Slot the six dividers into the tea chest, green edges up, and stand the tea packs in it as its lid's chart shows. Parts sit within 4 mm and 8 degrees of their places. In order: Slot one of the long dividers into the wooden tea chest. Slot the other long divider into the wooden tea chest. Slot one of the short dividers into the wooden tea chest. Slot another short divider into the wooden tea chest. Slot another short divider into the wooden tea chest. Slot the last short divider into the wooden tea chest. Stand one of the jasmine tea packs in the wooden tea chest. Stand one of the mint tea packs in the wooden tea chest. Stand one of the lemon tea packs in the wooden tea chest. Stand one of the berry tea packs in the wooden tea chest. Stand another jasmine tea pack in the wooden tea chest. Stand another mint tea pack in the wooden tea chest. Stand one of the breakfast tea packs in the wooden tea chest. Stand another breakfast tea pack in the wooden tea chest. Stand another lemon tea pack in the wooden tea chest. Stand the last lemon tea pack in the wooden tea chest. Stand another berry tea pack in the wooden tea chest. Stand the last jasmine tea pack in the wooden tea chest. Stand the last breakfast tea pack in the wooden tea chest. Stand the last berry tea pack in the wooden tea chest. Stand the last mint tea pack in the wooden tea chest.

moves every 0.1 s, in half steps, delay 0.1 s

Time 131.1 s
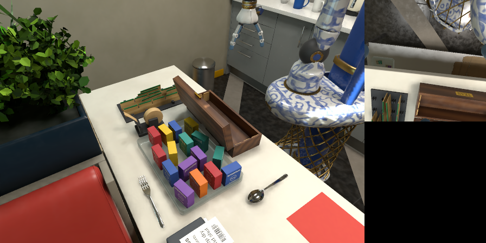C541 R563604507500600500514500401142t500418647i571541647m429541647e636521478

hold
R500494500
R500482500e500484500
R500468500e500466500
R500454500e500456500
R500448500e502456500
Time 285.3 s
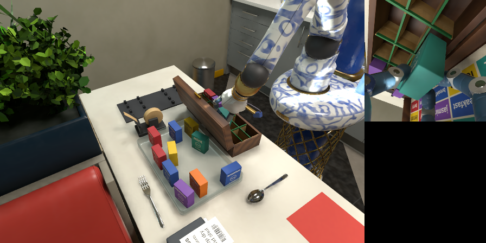C541 R529636414478589541411499454028t500472647i514513644m487513644e584514410

R503510495498500499500
R499510502495500497500i502497500m498497500
R495516506491500495500t500507498i500496499m500496500
R493522510488500493500i499496499m501496499
R493528510486500493500
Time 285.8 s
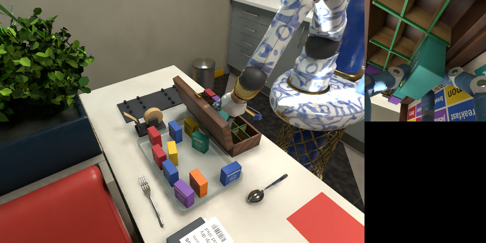C541 R529640414480590538411499454031t500472647i517514645m484513645e582515410

R494530508488500493500
R497526505491500495500
R498516504495500497500
R499508502
R500502500
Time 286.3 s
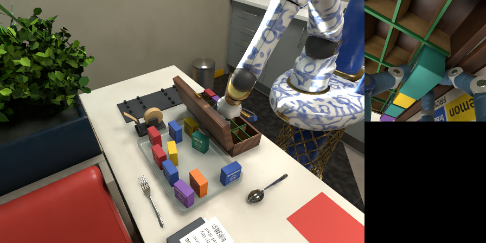C541 R528647415485594530411500454030t500472647i516514645m485513645e576517412

hold
Rm500498500
Rt500505499i500498500
Rt500502500i500499500m500499500
Rt500499500i501500500m499500500
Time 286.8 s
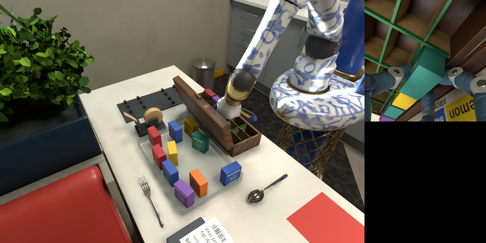C541 R528647415485594529411500454031t500471648i516514645m485514645e576517412

Rt500499500i501501500
Rt500498499i502501500m498501500
Rt500498499i503501500m497501500
Rt500495499i507503500m492503500
Rt500491500i513505501m486505501
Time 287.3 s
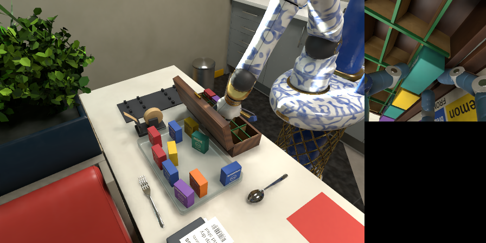C541 R528647415485594529411500454036t500468647i519515645m483515645e576517412

Rt500489500i516506502m483507502
Rt500493500i514505502
R500500500i513506501m492503500
Ri513507501m496501500
Ri514507501
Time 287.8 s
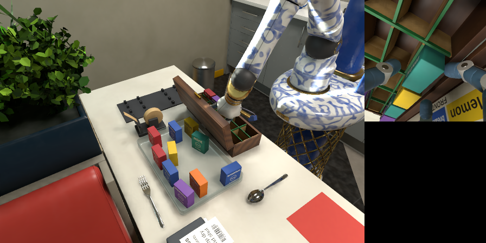C541 R528647415485594529411500454063t500458647i530517645m465521646e576517412

Ri514508502
Ri514508502
Ri515509502
R501500498i516510502
R501498498
R503494499i516511502
R504482500
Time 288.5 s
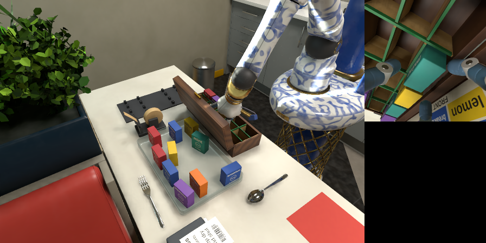C541 R528646416485594529411500454068t500458647i536520646m464521647e577517413

R509464500
R511440488501500503500i504505500
R511422474500500504500i492496500
R510410460500498504500i489493499
R507402452500498504500i490493499
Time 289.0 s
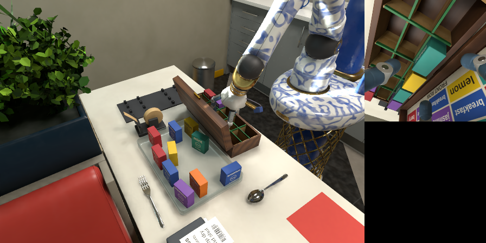C541 R530634413483594529411498454077t500457647i547528648m464521647e585510418

R497398451499498506500i494496499
R479404453499498506500
R442426468494498499500
R410452482487498491500
R389480500484498487500
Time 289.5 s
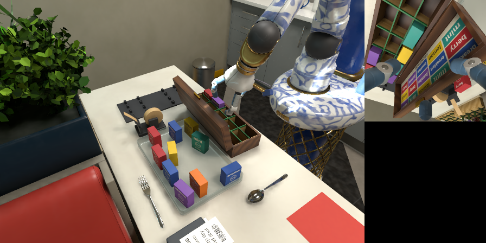C541 R526610401478594526413493452069t500457647i537521646m464521647e594505424

R383498511484496487500
R382506515483496489500
R383514516483498489500
R391532522483498489500
R402552528485498490500
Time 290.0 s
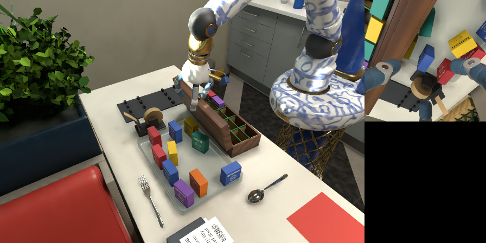C541 R497608403490599512413497451069t500458647i537521646m464521647e572515424

R428576534486498493500
R454596537489498494500
R474602536493500496500
R485596533495500497500
R494576524496500498500
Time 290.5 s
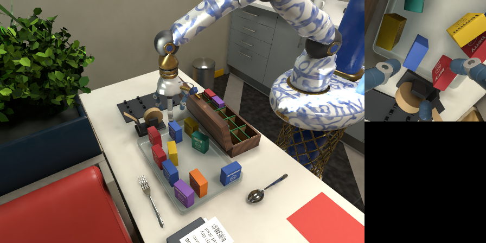C541 R480629411499600502413500450069t500458647i537521646m464521647e553532428

R500552513498500499500
R502528505
hold
hold
hold
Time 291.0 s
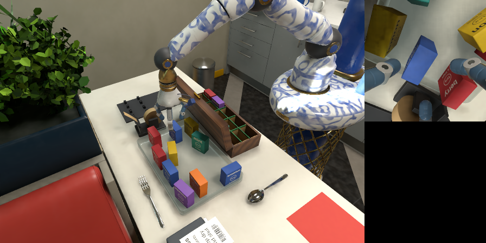C541 R479641414500600500413500450069t500458647i537521646m464521647e548537430

R503520499500498500500t500506500i495497500m505497500
R505538498t500512500i490495500m509494500
R504540500t500513500i490494500m510494500
R504530500t500512500i490494500m510494500
R502518501t500506500i495497500m504497500
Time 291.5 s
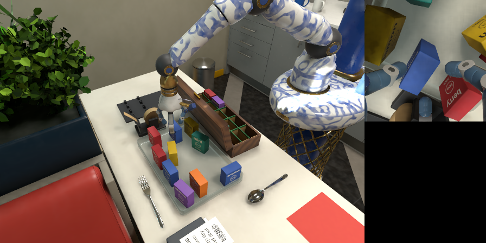C541 R480647414500600500414500449051t500468647i529517646m471517647e547540429

Rt500501499i496498500m504497500
R500500500t500503499i499499500m501499500
Rt500512496i490493496m511493496
Rt500520492i481488490m520488490
R500496500t500522490i477485487m523485487
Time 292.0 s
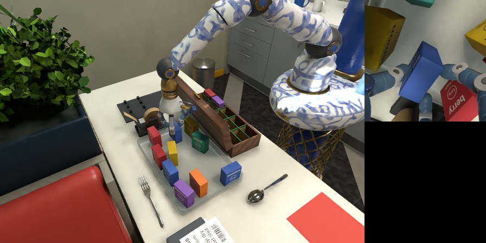C541 R480649414500600500414500449040t500472647i524515647m477515647e546541429

R500482500t500519492i483487491m516487491
R500464500t500517493i494490496m505489496
R498440499t500515494i502491500m499491499
R496420498t500513495i505492501m496491500
R498406499t500511496i506492501m494491501
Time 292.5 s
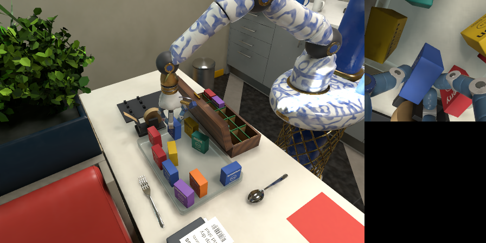C541 R480642414500600500414500449025t500474646i511513642m489514642e548537430

R498400499t500510496i507493501m493492501
R496396498502500501500t500510496i508494501m492493501
R499396497504500502500t500510497i504497500m497496500
R510396494504502500500t500510497i500497499m500497499
R525400491504502500500t500512496i496495498m504495498
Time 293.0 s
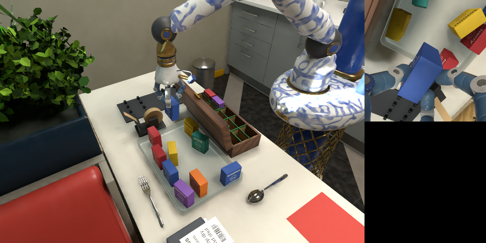C541 R479616414499600501414499449029t500472647i516513644m485512644e556527431

R551418484504502502500t500512496i496494498
R577440477504502500500m503494498
R595466473504502500500
R601488472504502500500t500511496i498495498m502495498
R605498472
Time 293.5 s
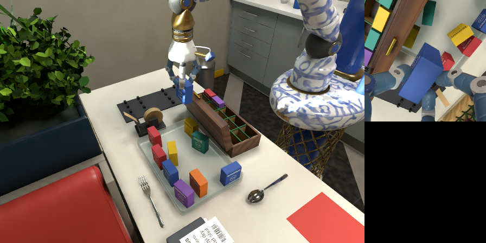C541 R495597409497600505413500451028t500473647i514513643m486513643e572514430

R605500472504500500500t500510497i498496499m501496499
R606502470
R603508471503502499500m502495499
R598524472504502500500
R587546476504502500500
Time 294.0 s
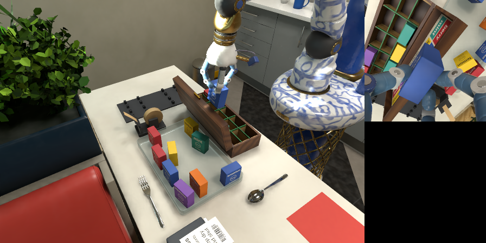C541 R522597402495600508412499452029t500473647i515514644m486514644e592504432

R564572482504502500500t500509497i499496499m501496499
R540590489504502500500t500508497m501497499
R517596493503502499500m500497499
R505590498i500497499
R502570501502500501500
